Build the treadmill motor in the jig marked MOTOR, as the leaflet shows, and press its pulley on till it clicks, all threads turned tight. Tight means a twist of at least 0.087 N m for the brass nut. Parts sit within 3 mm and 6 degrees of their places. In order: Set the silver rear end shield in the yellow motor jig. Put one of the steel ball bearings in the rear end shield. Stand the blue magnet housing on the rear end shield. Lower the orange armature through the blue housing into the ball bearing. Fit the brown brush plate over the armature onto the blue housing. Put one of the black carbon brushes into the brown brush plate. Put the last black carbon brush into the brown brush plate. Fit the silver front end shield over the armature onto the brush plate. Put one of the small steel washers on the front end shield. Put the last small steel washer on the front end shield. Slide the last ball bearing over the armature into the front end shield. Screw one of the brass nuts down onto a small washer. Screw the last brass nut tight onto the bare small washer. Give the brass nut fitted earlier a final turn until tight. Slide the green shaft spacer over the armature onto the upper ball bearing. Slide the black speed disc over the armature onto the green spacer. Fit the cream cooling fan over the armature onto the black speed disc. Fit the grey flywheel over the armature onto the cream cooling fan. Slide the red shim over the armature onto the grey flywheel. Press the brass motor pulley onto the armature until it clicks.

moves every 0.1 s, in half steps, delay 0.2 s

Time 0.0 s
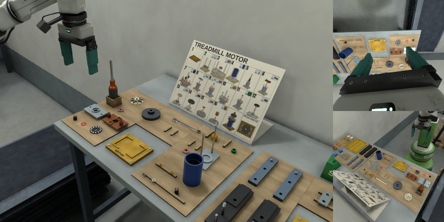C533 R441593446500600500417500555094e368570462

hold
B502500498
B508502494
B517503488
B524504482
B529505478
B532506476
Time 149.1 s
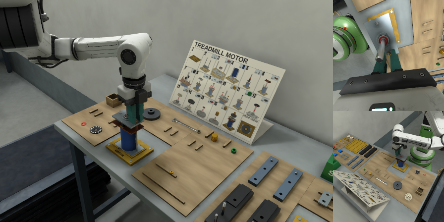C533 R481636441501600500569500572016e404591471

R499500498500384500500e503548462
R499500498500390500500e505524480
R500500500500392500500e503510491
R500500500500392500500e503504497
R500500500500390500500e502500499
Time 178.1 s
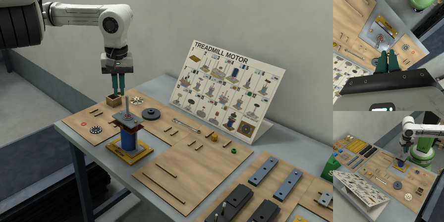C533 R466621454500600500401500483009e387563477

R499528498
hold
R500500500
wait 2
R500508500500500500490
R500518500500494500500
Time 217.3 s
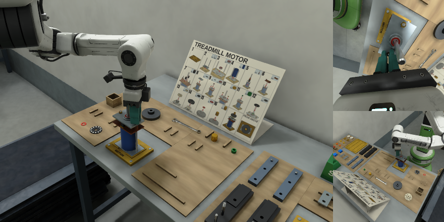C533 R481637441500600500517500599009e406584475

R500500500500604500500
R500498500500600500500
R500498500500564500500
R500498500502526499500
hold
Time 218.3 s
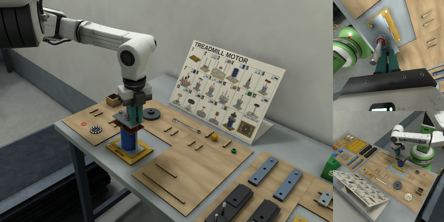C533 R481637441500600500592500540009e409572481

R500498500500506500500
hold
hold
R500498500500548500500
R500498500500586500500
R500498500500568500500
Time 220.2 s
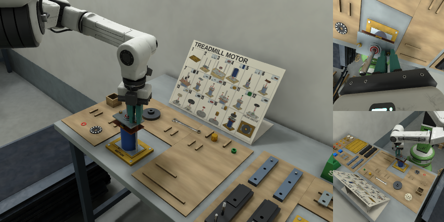C533 R481637441500600500598500479013e412562484

R504420501e497472505
R521424502500498500500e513494502
R544442502500496500517e543498504
R576490503498494501500e573508506
R597536505500492500500e594526500
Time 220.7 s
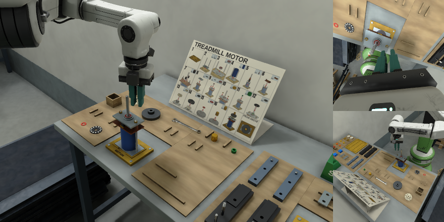C533 R484619441500600500598500480013e413555486

R606560504500490500500
R607564504500490500500
R608566506500490500500
R608564506502492499500
R606564506501492498500
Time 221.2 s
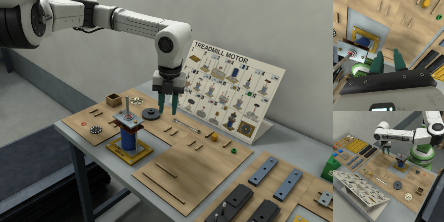C533 R509629443499600500599501487030e436562485

R606564506501490498500
R608564506501490498500
R608564506501492498500e590526451
R608564506499492498500e590522444
R606564506499490498500
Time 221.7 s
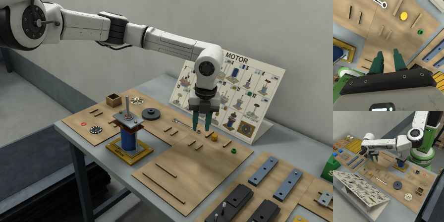C533 R538646444499600500600501496030e460572475

R602560506501490498500
R592556506502492499500
R571542506501494498500
R549530502501496498500
R524514503
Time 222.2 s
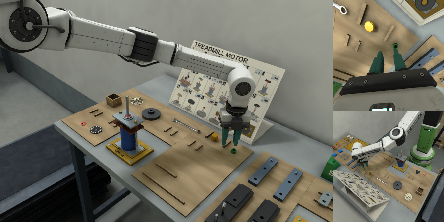C533 R563661445499600499600501503030e484578457

R509504502
hold
hold
hold
R498516501
R498532499
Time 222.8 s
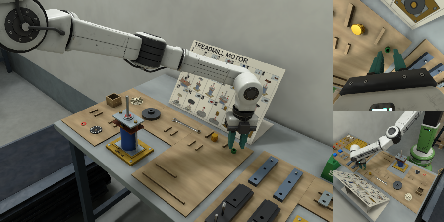C533 R568664446500600500600500505030e490579450

R498534499
R500522500
R500510500
hold
hold
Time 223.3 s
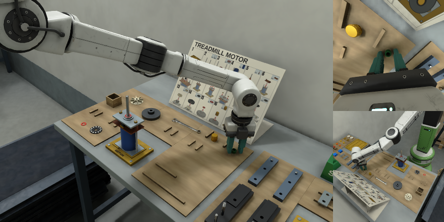C533 R568670446500600500600500505030e490582448

R500500500500500500495
hold
hold
hold
R499498498500500500495
hold
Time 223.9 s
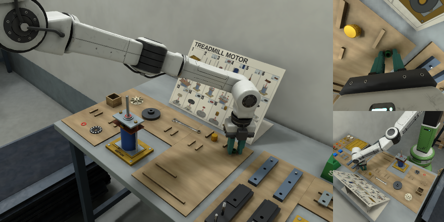C533 R568670446500600500600500505025e491582447

R500498500500500500495
hold
R500500500500500500495
hold
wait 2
R498478501
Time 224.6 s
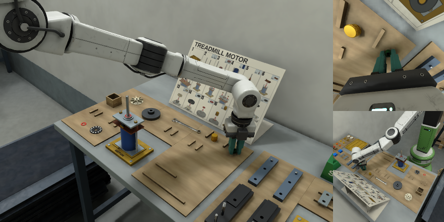C533 R568670446500600500600500505017e491582447

R496456499
R482428501e473466552
R460414499e454460570
R428416502e430466581
R404428501e414472582
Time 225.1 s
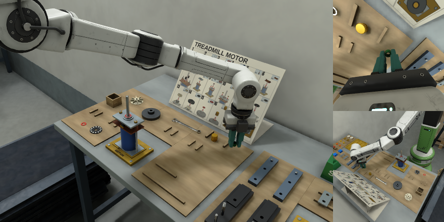C533 R565660446501600500600499505017e488578453

R394436502e407472575
R392436501
R390436501
R390438501
R392438501
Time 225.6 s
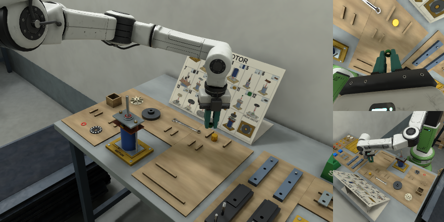C533 R540641446501600500600499504017e466570473

R392438501
R392436501e407464530
R392436501e407462523
R392436501e403462518
R394438502
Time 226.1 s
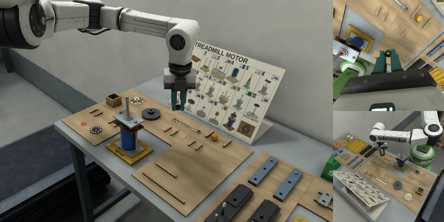C533 R512625446501600500600499504017e441563484

R394436502
R394438500e396480495
R396446501e394492487
R408460500e403500483
R440492501e435500484
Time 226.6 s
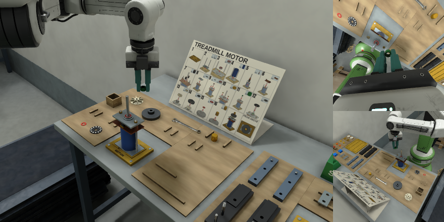C533 R484608447501600500600499505017e414555486

R475520499e471502492
R494522500
hold
R500500500
hold
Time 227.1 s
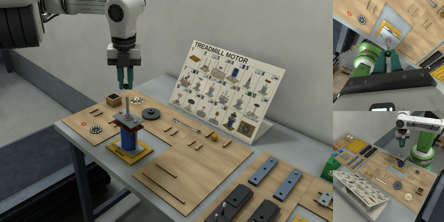C533 R473609447500600500600500504017e399555483

hold
R500518500
R502536499
R502540501
R502538499
R500544500
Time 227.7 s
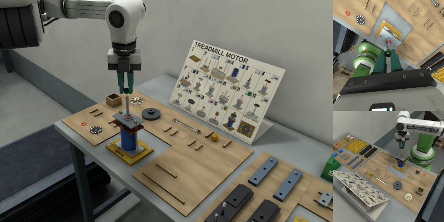C533 R474614447500600500600500504017e399558482

R500554500
R500566500
R500572500
R500558500
R500536500
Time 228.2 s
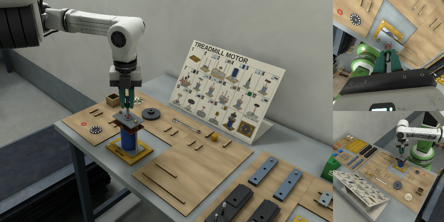C533 R474628447500600500600500504017e398566480

R500516500
hold
hold
R500502500500500500510
R500502500500500500509
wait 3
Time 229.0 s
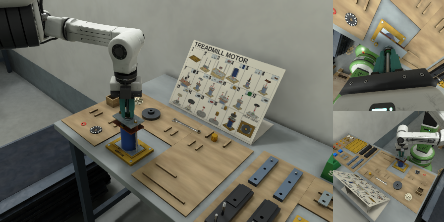C533 R474635447500600500600500504017e398570479

hold
hold
hold
R499478498
R500456500
R500434500
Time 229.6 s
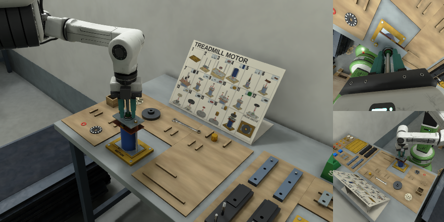C533 R474635447500600500600500505026e398571479

R500422500
R499414498
R494420502
R471454521
R443498542500500500534e416486470
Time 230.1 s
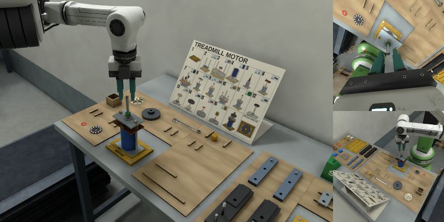C533 R474616447500600500600500504026e399562482

R427538551e395504454
R426564553e394518444
R426578553e405524438
R426580553
R429584550
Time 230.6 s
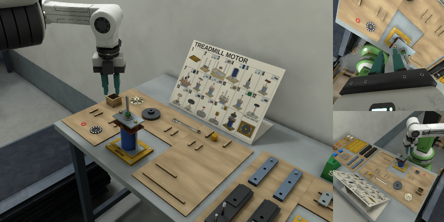C533 R458622458500600500600500504030e379560473

R436588546
R447596539
R457604531
R471604521
R483598511
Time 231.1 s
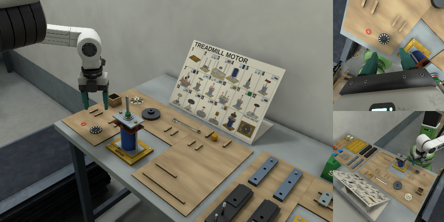C533 R442646470500600500600500504060e362567459

R492576507
R497550503
R500524500
hold
hold
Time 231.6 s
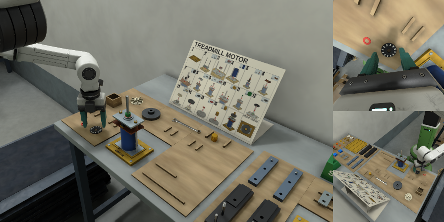C533 R438666473500600500600500504060e363577454

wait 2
R501512502
R501524502
R502524501
R502516499
R500508500
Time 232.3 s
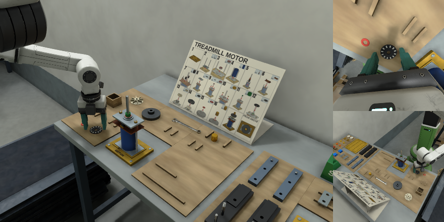C533 R438668473500600500600500504060e364579454

hold
hold
R500500500500500500495
hold
hold
R500500500500500500495
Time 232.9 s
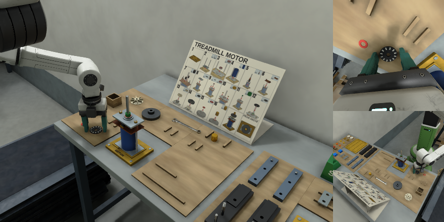C533 R438671473500600500600500504060e364580454

R500500500500500500495
R500500500500500500495
R500500500500500500495
R500500500500500500495
hold
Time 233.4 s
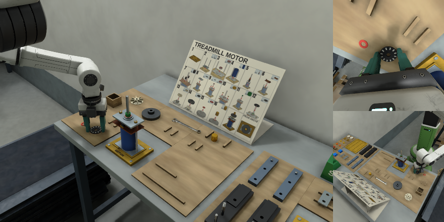C533 R438671473500600500600500504047e364580454

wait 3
R500478500
R502452499
R507422496
R517400487
R533390476
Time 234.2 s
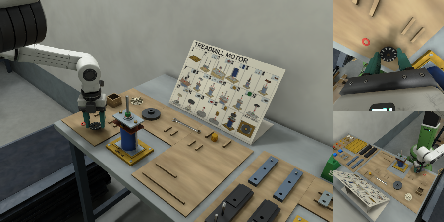C533 R439665473500600500600500504047e363578455

R548392465500500500500
R558396458
R566400454
R567402451
R569404451
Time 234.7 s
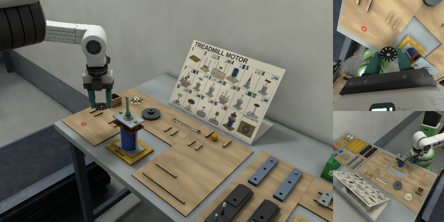C533 R450637465500600500600500505047e366567463

R569404452
R567408453
R565430452
R560460457
R540500472
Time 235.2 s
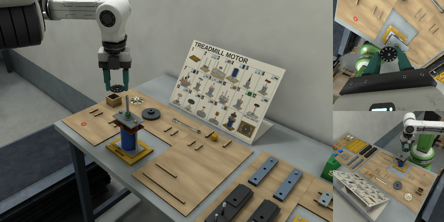C533 R465614454500600500600500504047e386559477

R517528489
R503526497
R500510500500500500505
hold
hold
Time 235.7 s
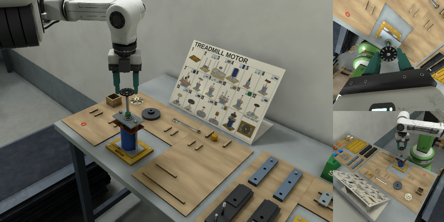C533 R474613448500600500600500505046e399560482

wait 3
R500508500
R501518502
R501522502
R500522500
R499534498
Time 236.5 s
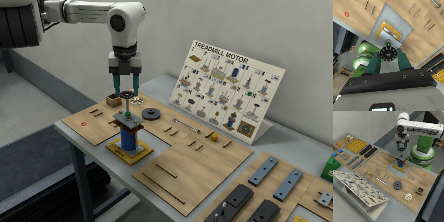C533 R474616448500600500600500504046e399561482

R500546500
R500554500
R500552500
R500540500
R500526500
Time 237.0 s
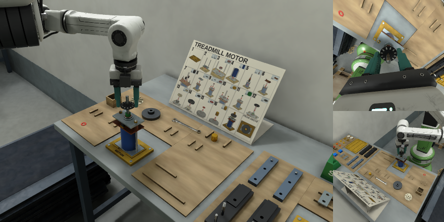C533 R474627448500600500600500504046e398567480

R500512500
hold
hold
R500500500500500500510
hold
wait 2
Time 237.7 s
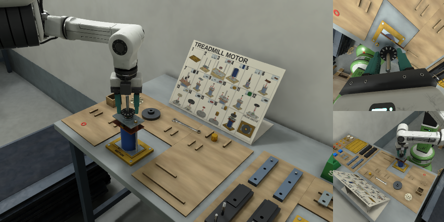C533 R474632448500600500600500504046e397571479

hold
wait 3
R499478498
R499458504
R499458534
R498476565500500500514
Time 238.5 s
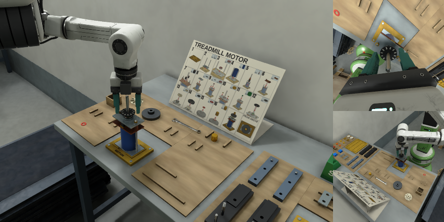C533 R474631448500600500600500504056e397570479

R497510590
R499540604
R499558611
R497560611e494510495
R497560609
